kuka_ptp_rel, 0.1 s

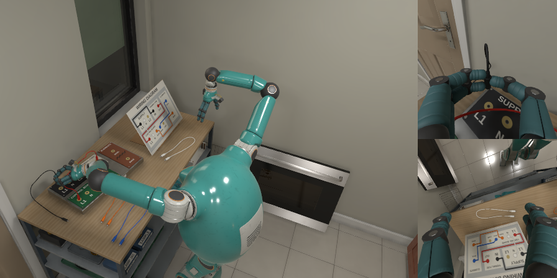R joints 7 127 26 109 -48 96 122, 319 -355 329, 0 0 -100, 0 100 0, 126, tips 0 -75 146, 12 74 147, -12 74 147. L joints 99 45 -115 75 -149 79 34, 701 366 132, 68 69 -25, 71 -70 0, 5, tips 0 12 130, 12 -9 130, -12 -10 131. Torso joints 478. Base. Camera -533 852 1386, 44 -63 -64, -79 -61 7

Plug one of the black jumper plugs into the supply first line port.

R: PTP_REL {A1 -0.19, A2 0.14, A3 0.02, A4 -0.05, A5 0.05, A6 -0.13, A7 -0.07}
L: PTP_REL {A1 -1.31, A2 -1.22, A3 -0.36, A4 -1.69, A5 -0.55, A6 -0.67, A7 0.64}
L: GRIP(0.0)
